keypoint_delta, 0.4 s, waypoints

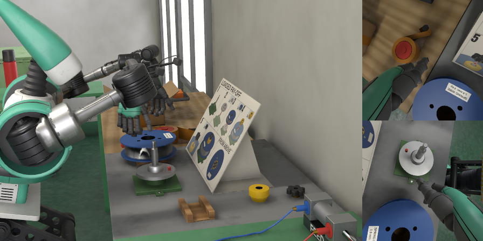R -150 476 1660, 17 81 56, -20 58 -79, 0, tips 64 96 80, 23 81 105, 4 84 111, -13 78 106, -32 69 91. L -114 481 1821, -14 82 -55, -20 -57 -80, 0, tips 64 -96 80, 23 -80 105, 5 -84 111, -13 -78 106, -31 -68 91. Base. Camera 629, -1 27 96, 100 4 0

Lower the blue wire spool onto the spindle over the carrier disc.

R497560503501500498501500498t500500499i500500500m500500500r500500500l500500500 L503551500t500500500i500500500m500500499r500500501l500500500 B500500500
